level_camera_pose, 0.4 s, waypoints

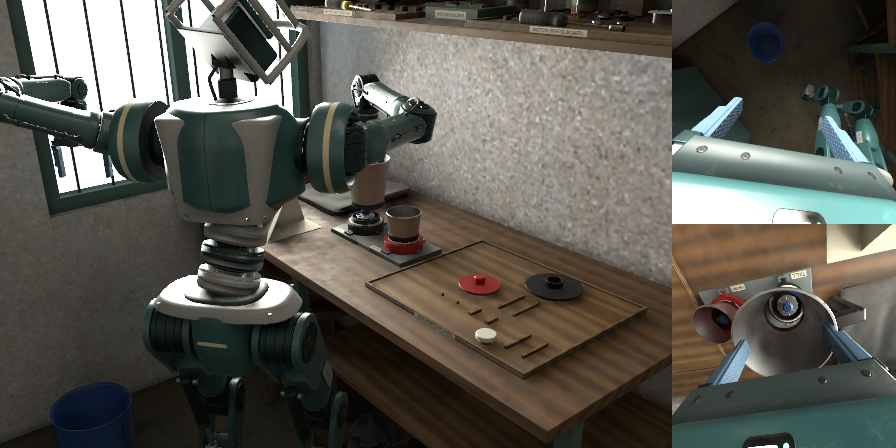R 74 549 1833, 0 100 0, -61 1 79, 101. L -644 494 1608, -1 100 -1, 100 1 -7, 110. Base. Camera 779, -1 38 93, 100 3 0
R518637708500600500439501579101 L339623652499600499600501493110 B500500500

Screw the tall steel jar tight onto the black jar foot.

R516645710501600500433501574106
